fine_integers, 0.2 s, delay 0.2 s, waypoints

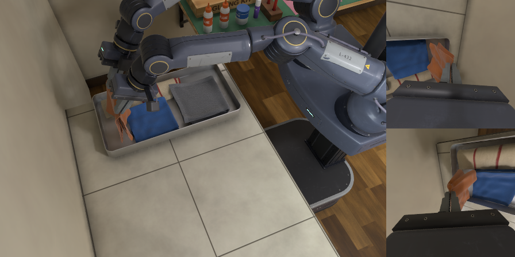R 746 -174 189, 52 14 -84, -85 0 -53, 3. L 745 -78 190, 53 -14 -84, 85 0 53, 4. Base. Camera 730 455 874, -18 -50 -85, -93 36 -1
74622,-17404,18931,-18946,18185,-4032,304,74531,-7837,18978,18936,18136,4028,350,0,0,0

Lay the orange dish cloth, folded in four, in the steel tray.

73640,-17418,17215,-18937,18193,-4037,6,73617,-7831,17236,18945,18121,4045,33,-1,-1,0
